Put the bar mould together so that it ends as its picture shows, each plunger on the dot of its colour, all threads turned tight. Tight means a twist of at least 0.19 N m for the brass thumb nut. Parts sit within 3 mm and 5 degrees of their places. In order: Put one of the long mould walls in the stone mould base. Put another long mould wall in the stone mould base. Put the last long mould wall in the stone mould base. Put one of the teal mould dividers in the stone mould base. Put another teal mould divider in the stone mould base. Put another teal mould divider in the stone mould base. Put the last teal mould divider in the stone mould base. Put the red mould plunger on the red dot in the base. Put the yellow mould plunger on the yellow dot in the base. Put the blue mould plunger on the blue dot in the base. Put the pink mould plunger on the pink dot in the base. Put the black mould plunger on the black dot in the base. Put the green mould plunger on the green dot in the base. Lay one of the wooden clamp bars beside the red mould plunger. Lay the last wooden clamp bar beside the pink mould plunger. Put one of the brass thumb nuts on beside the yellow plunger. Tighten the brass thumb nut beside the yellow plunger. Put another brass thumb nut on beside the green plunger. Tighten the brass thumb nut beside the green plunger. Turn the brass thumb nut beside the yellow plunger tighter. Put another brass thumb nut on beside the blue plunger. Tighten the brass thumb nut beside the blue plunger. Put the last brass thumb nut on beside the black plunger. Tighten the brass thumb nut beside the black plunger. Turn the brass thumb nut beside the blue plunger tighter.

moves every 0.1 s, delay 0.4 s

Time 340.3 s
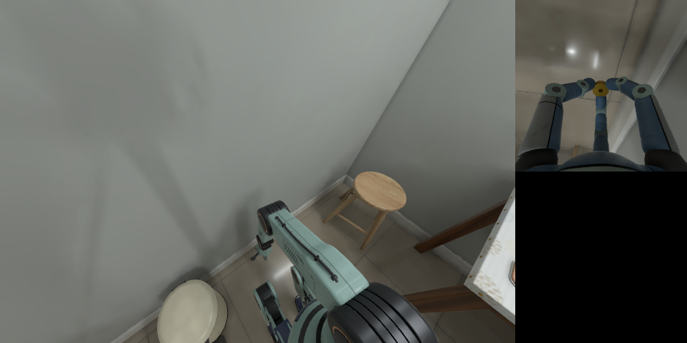C549 R509793333500600500475500597019t500481646i515508646m485509646e515645321 E474549

R500480500e502481496
R500480501e502480496
R500481501e502481497
R500482500e501482497
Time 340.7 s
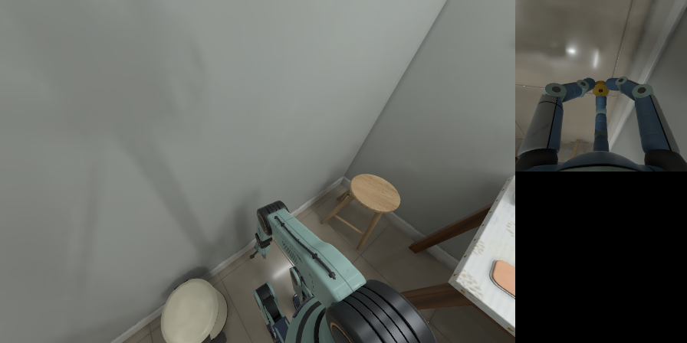C549 R507794336500600500475500597019t500481646i515508646m485509646e515646321 E474549

R500481499i487494493e500481498
R499480500e500480499
R500479500e500479501
R500480500e500480501
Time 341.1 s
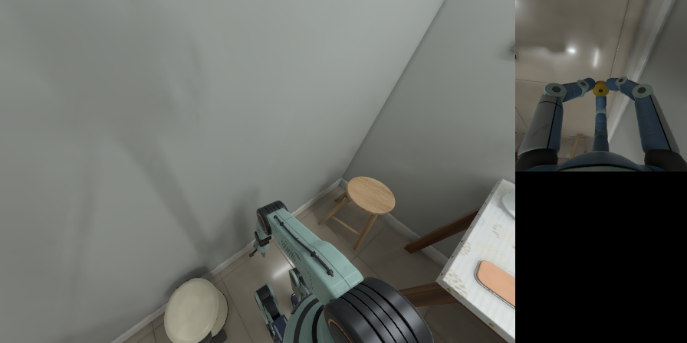C549 R506795338500600500475500597019t500481646i515508646m485509646e515647322 E474549

R500480501e500480501
R500481500e499480501
R500481500e499480502
R500481500e499481502
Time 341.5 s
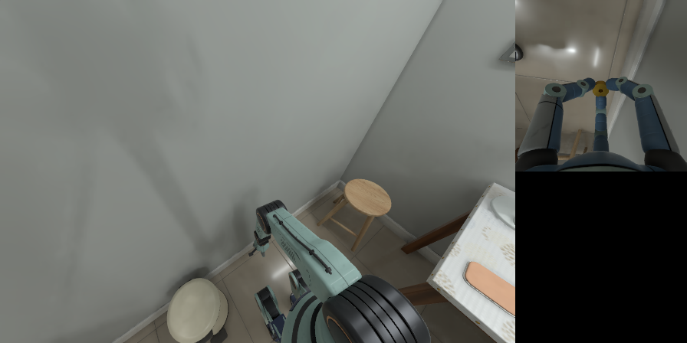C549 R506794339500600501475499597019t500481646i514508646m485509646e514647323 E474549

R500484499e500484500
R500489499e501489498
R501494499
R501499499
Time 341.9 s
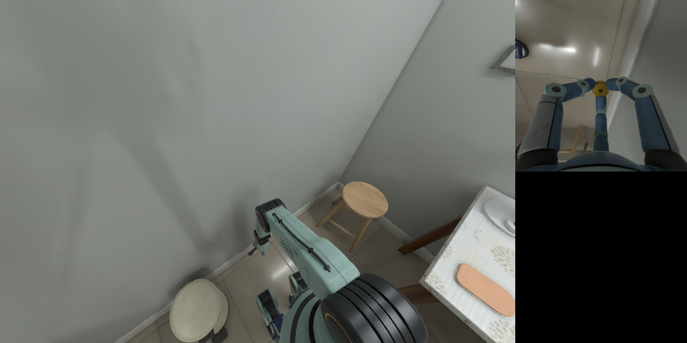C549 R506794339500600500475500597019t500481646i514508646m485509646e514646324 E474549

hold
hold
hold
hold
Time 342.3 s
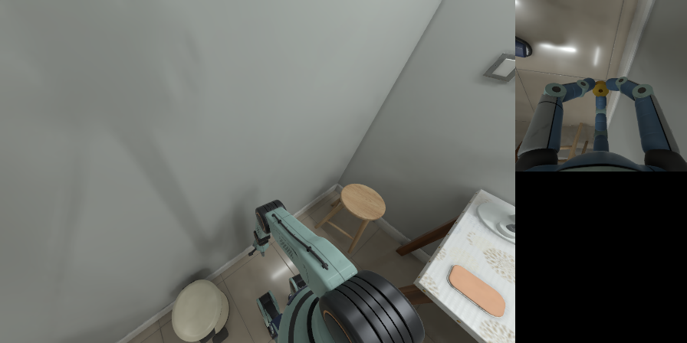C549 R506796339500600500475500597019t500481646i514508646m485509646e514649324 E474549

R500484500500501500500
R500467500500502500500
R500451500500503500500
R500440499499503500500
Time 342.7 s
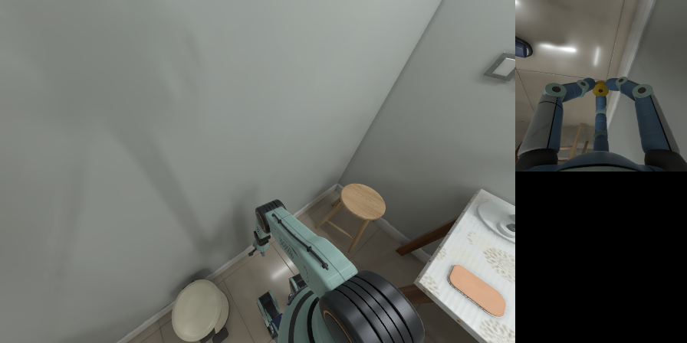C549 R506796339500600500475500597019t500481646i514508646m485509646e514648324 E474549

R500432499499503500500
R500432498499503500500
R500432499499504499500
R500433499499504499500
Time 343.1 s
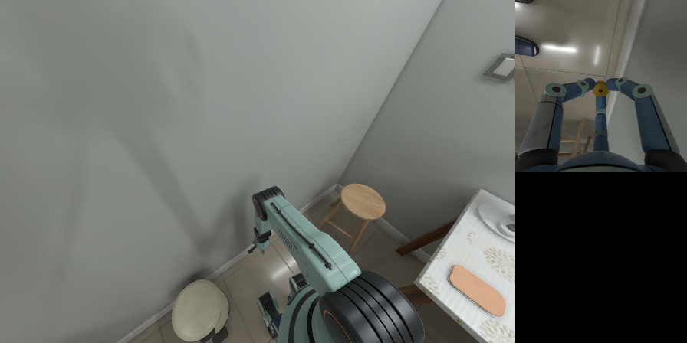C549 R506777339500600501478499598019t500481646i514508646m485509646e510628332 E474549

R500432499499503500500
R501433499499503500500
R501433499499504499500
R500432499499504499500
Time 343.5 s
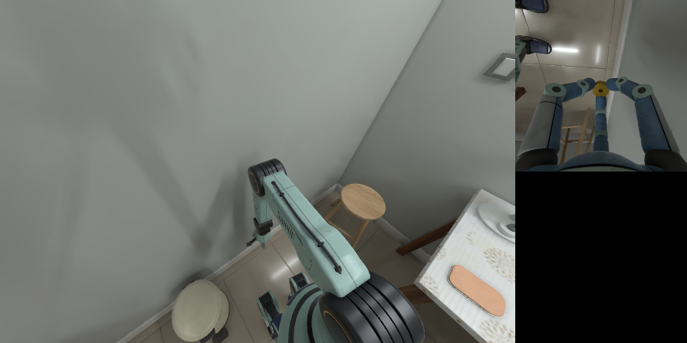C549 R506747338500600501484499599019t500481646i514508646m485509646e508598335 E474549

R500433498499503500500
R501432498499503500500
R501432499499504500500
R501433498499504499500
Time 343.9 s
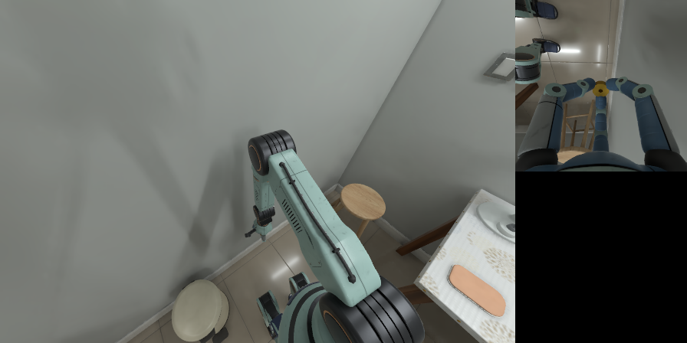C549 R506719337500600501489499599019t500481646i514508646m485509646e510569330 E474549

R501433497499504499500
R502432498499504500500
R502432497499503500500
R502433497499503499500
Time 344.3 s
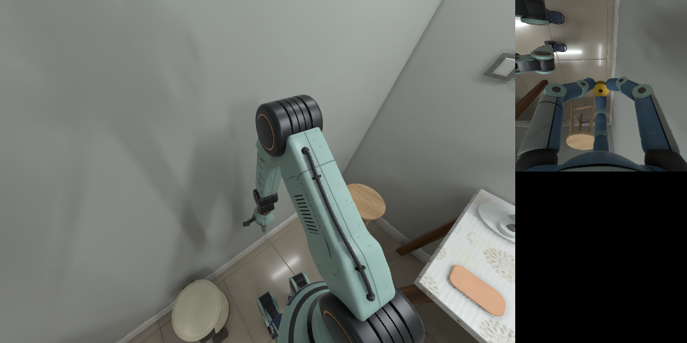C549 R507690336500600501494499600019t500481646i514508646m485509646e517543317 E474549

R501432497500504499500
R501433497500504500500
R502434497499503500500
R502435497499503499500
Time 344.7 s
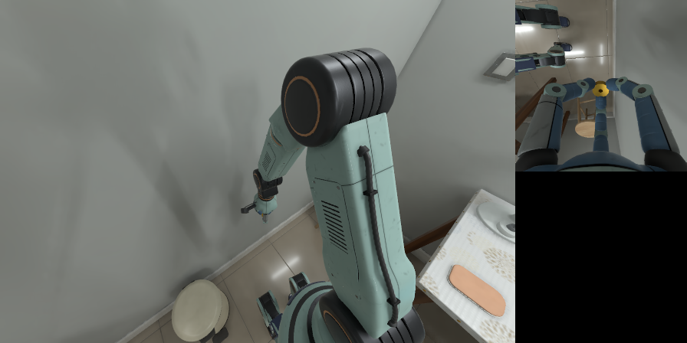C549 R508660335500600500499500600019t500481646i514508646m485509646e527522297 E474549

R501447497499503499500
R500463498
R500480501499501500500
R500493501i488494494
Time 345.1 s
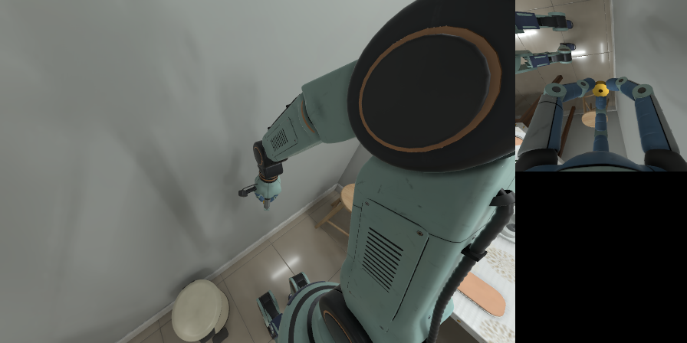C549 R509632333500600501504499600019t500481646i514508646m485509646e537511275 E474549

hold
hold
hold
B497501502
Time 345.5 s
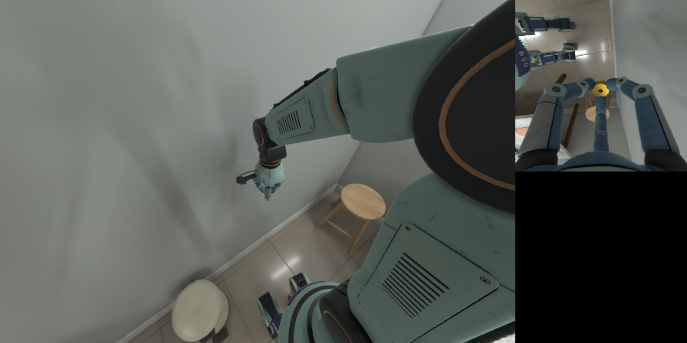C549 R509622332500600500506500600019t500481646i514508646m485509646e540509269 E474549

B492505508
B483510516
B474514525
B466518533
B460522539
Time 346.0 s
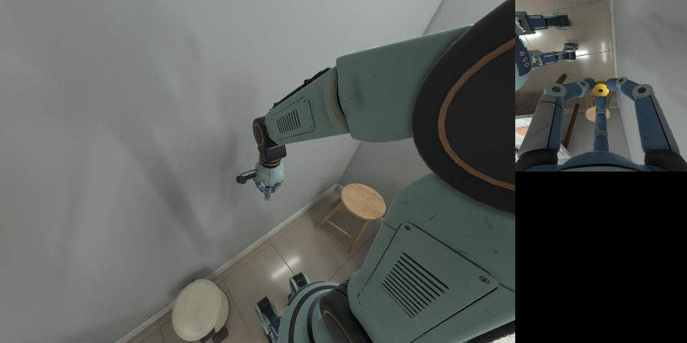C549 R509622332500600500506500600019t500481646i514508646m485509646e540509269 E474549

B454525545
B448528551
B443530556
B439531558
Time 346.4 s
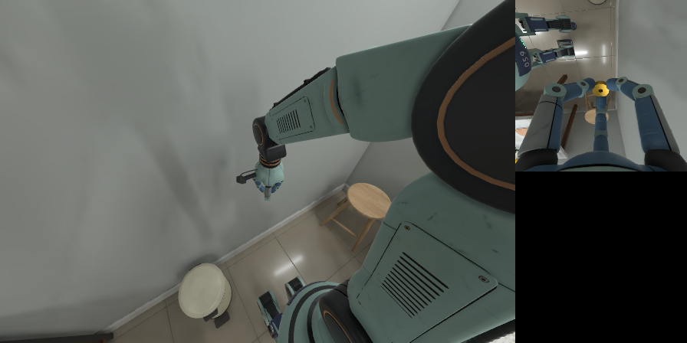C549 R509622332500600500506500600019t500481646i514508646m485509646e540509269 E474549

B440531558
B439532559
B440531559
B442530556
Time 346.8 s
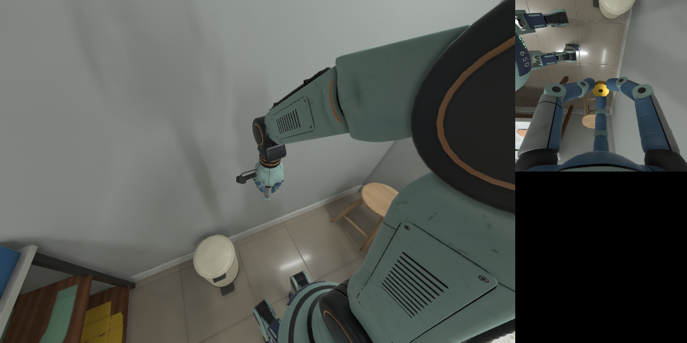C548 R509622333500600500506500600019t500481646i514508646m485509646e541509270 E474549

B445528553
B452525547
B458522542
B466519534
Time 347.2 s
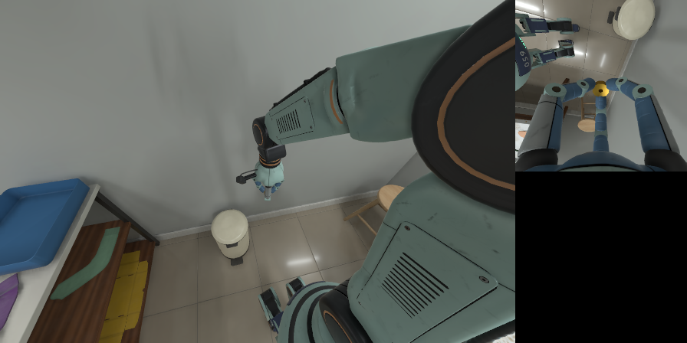C549 R509622332500600500506500600019t500481646i514508646m485509646e541509270 E474549

B474515526
Rt500510495i489493494m514494493 B482510518
B490505510
B497502503
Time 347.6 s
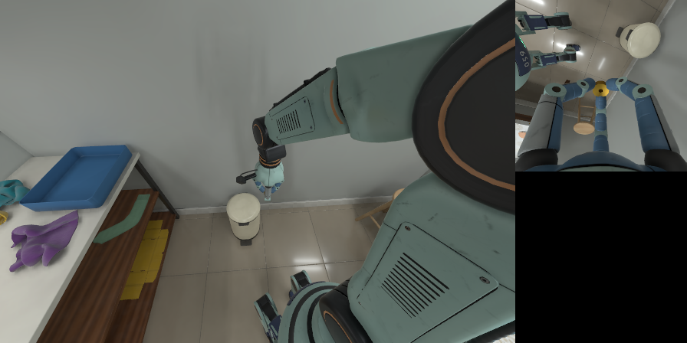C548 R509622333500600500506500600019t500481646i514508646m485509646e540509270 E474549

B500502501
Ri487494494m512491493 B499504502
Rt500508497i489496495m510492494 B498507505
Rt500506497i491497496m508493495 B497510507
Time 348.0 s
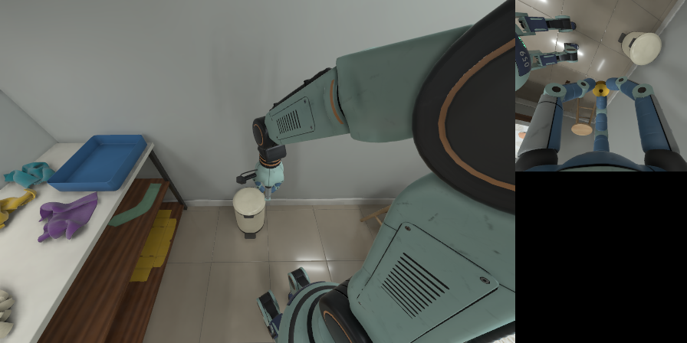C548 R509622333500600500506500600019t500482645i515508646m485510646e540509270 E474549

B496512508
B495514509
Ri491496496m510494495 B495515511
B494517513
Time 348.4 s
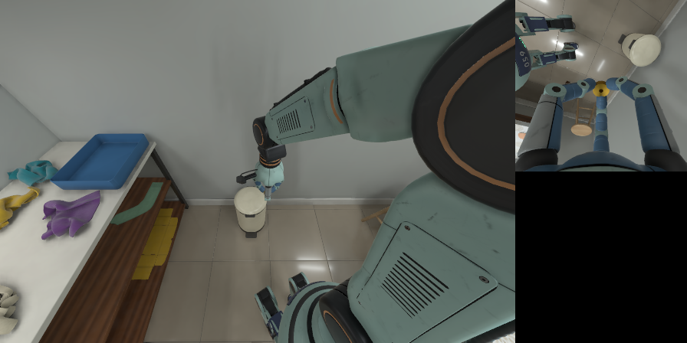C549 R509622332500600500506500600020t500482646i515509646m485509646e540509269 E474549

Rt500508497 B494519514
Ri490496496 B493522515
Ri490496495 B493524516
Ri489495495m511493495 B492525518
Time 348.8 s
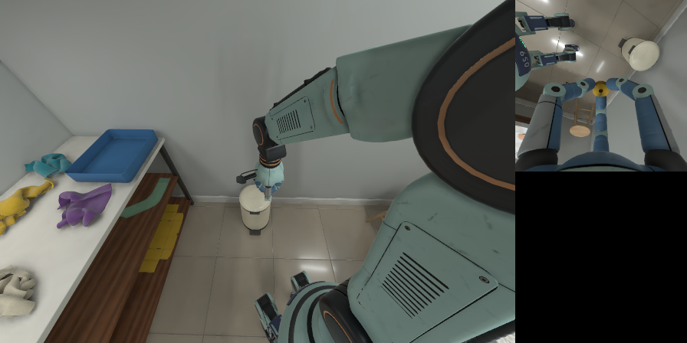C549 R509622332500600500506500600020t500481645i515509646m485509646e540509269 E474549

B491526519
Rm512493494 B490528520
B490530521
Rt500509496i488494494 B490532522
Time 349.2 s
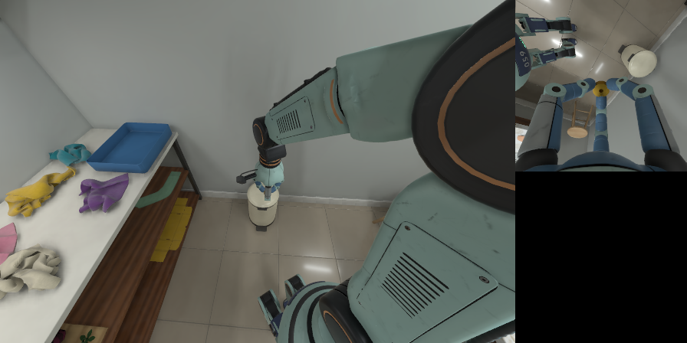C549 R509622332500600500506500600020t500482646i515509646m485509646e541509269 E474549

B490533523
Rm513492493 B489534525
B488535525
Ri487494494 B488536526
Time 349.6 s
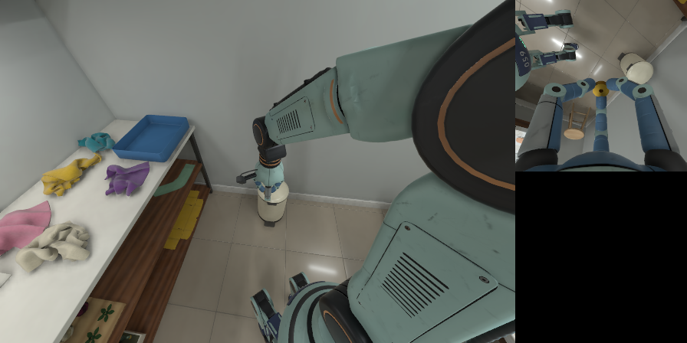C549 R509622332500600500506500600020t500482646i515509646m485509646e540509269 E474549

B488537526
B487538527
B487539528
B487539528
